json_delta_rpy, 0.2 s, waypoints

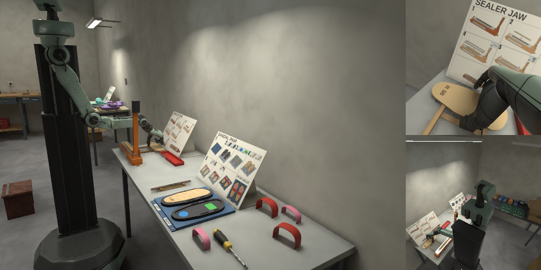R -78 602 41, -31 0 -95, 1 100 0, 58, tips 20 3 149, 19 109 150, 8 52 90, -13 48 80. Base. Camera 1813 -32 644, -84 47 -26, 49 87 1

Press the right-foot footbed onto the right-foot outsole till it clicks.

{"arm": {"position": {"x": -3.0, "y": -0.5, "z": -15.1}, "rotation": {"roll": 0.1, "pitch": 0.0, "yaw": -0.1}, "thumb": {"thumb_x": 0.0, "thumb_y": 1.0, "thumb_z": 0.0}, "index": {"index_x": -0.1, "index_y": -0.4, "index_z": 0.5}, "middle": {"middle_x": 0.0, "middle_y": 0.0, "middle_z": 0.1}, "ring": {"ring_x": -0.8, "ring_y": 0.0, "ring_z": -0.6}}, "base": {"forward": 0.2, "left": 0.0, "turn_left": 0.0}}
